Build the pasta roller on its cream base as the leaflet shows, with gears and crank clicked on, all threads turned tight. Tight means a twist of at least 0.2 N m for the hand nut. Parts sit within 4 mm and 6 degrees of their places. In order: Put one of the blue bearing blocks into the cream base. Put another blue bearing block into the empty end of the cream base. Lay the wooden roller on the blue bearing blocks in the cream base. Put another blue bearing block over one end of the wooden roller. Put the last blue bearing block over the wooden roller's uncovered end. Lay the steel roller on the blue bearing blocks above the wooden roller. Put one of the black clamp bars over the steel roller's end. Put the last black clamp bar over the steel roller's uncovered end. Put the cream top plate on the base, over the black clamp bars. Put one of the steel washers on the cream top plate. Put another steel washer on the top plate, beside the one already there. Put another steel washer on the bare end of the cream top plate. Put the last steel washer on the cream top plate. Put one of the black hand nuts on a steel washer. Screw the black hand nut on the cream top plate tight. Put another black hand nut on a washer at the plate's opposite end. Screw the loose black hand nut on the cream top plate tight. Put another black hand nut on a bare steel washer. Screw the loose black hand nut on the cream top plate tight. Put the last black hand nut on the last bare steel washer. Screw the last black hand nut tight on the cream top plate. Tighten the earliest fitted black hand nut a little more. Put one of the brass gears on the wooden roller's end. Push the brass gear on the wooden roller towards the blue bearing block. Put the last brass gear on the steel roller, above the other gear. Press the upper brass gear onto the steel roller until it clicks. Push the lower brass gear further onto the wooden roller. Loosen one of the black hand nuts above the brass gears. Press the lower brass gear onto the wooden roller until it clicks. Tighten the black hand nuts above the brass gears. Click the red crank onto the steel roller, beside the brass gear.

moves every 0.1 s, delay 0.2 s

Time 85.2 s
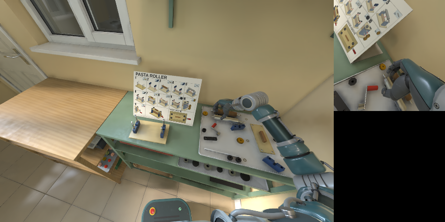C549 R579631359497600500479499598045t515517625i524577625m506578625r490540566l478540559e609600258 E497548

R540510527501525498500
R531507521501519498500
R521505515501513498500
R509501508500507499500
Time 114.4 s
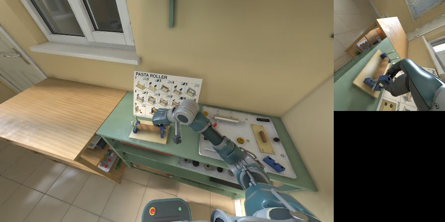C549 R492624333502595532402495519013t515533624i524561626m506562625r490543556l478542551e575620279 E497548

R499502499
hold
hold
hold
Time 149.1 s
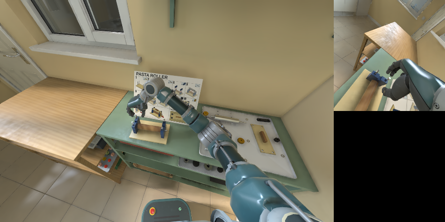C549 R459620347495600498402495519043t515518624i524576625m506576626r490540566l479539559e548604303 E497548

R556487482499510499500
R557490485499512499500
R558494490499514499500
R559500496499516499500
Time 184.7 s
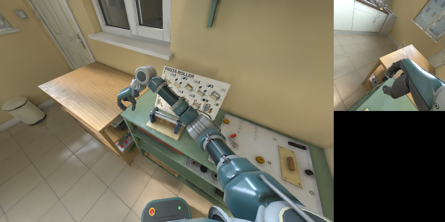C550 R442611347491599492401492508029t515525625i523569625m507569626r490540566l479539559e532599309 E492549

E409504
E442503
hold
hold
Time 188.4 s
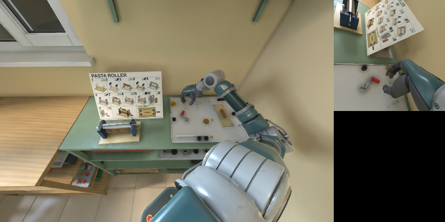C551 R533624369503600501421502561026t515526625i523568625m507568626r490540566l479539559e593600292 E461550

R552511524502517497500
R552511524502516498500
R552512524502516498500
R552512524502516498500
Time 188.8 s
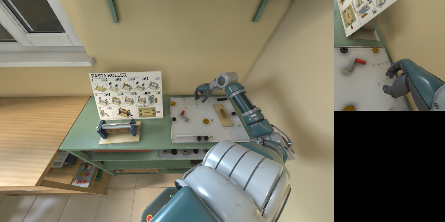C551 R556629380507600502438502579026t515526625i523568625m507568626r490540566l479539559e594602287 E461550

R552511524502517498500
R552511524502517497500e500492511
R551511525502516497500
R549510523502515498500
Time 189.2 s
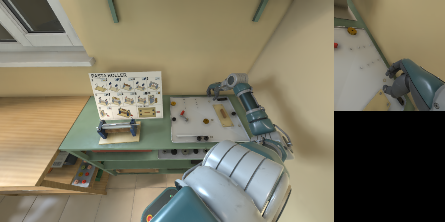C551 R579634391509600503459501591026t515526625i523568625m507568626r490540566l479539559e593602288 E461550

R545509521502514498500
R535507516501511498500
R524505510501508498500
R511502504
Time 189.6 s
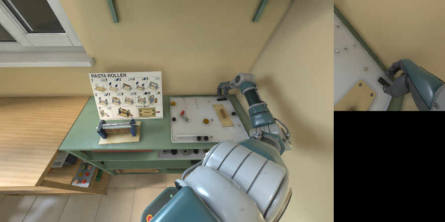C551 R599639401513599502480500598026t515526625i523568625m507568626r490540566l479539559e592598294 E461550

R502500500
R499500499
R499500499
R499500499500501500500
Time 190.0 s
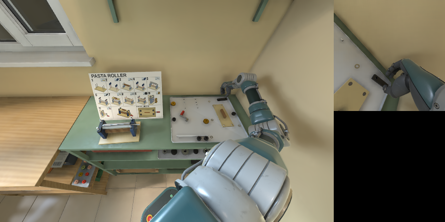C551 R604640403514599502484500599026t515526625i523568625m507568626r490540566l479539559e592596297 E461550

hold
hold
hold
hold
hold
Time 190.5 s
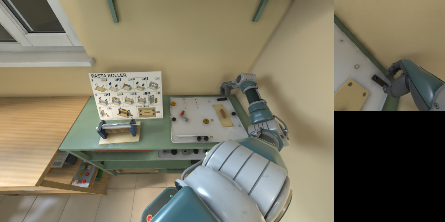C551 R604640403514599502485500599026t515526625i523568625m507568626r490540566l479539559e592596297 E461550

R499498498
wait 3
R493506499501501500500
R487513500501502500500
R487519500500503500500
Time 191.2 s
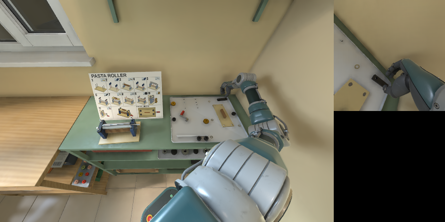C551 R604640403514599502485500599026t515526625i523568625m507568626r490540566l479539559e592596297 E461550

R491521501500502500500t500504500i500498500m500497500
R495521500t500506500i500496500m500494500
R498516499i500496500
R499508498t500505500i500496500m500495500
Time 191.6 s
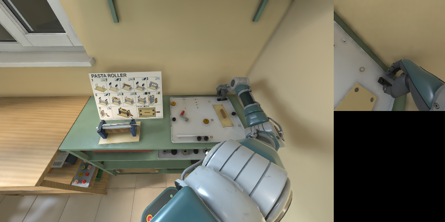C551 R599648404514599502488500599025t515527625i523567625m507567626r490540566l479539559e589600297 E461550

Rt500501500i500496500
R500500498t500503499i500499500m499498499
R500500498t501510497i500497499m499495498r500500498l500500499
Rt502518494i499494498m499492496r500500497l500500497
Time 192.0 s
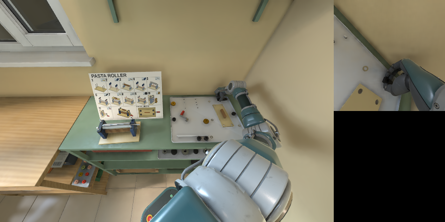C551 R599652404514599502488500599016t515531625i524562625m507562626r490540566l479539559e588601297 E461550

Rt502519493i499493497m500491496l501500497
Ri499492498m500490496r500500497
Ri499492497r499500497l501501498
R499497498t501517494l500500498
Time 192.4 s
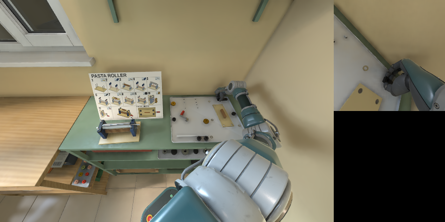C551 R599652404514599502488500599013t515534624i524562625m506561625r491540564l479539557e588601297 E461550

R499487498r500500497l500500498
R495477496500499500500l500500498
R478474489500493500500
R461478479500487500500r500501497l500501498
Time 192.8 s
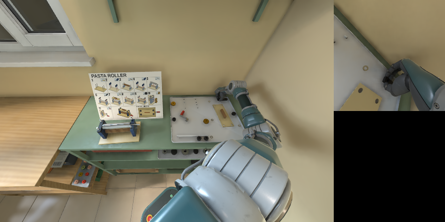C551 R599651403514599502488500599013t515534624i524562625m507561625r490540560l479539555e589601297 E461550

R451483474500484500500
R448485473500483501500
R447486473499482501500e505502487
R448486473499482500500r499501499l500501499
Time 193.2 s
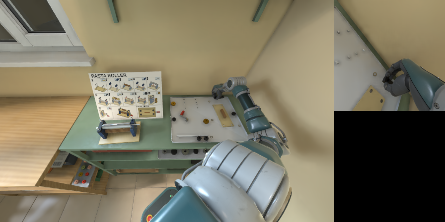C551 R585641397514599504473500596013t515534624i524562625m507561625r490541557l479540552e592602291 E461550

R448486472499482500500
R448486472499482501500
R448486473500482501500
R447486473500482501500
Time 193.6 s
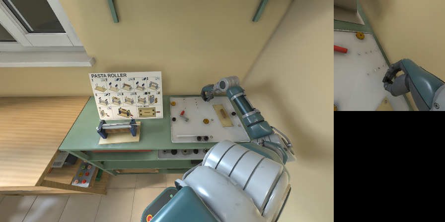C551 R563635386513599507449500586013t515534624i524562625m507561625r490542556l478541551e594603286 E461550

R448486473499482501500
R448486473499482500500
R449486473500482500500
R449485473500482501500
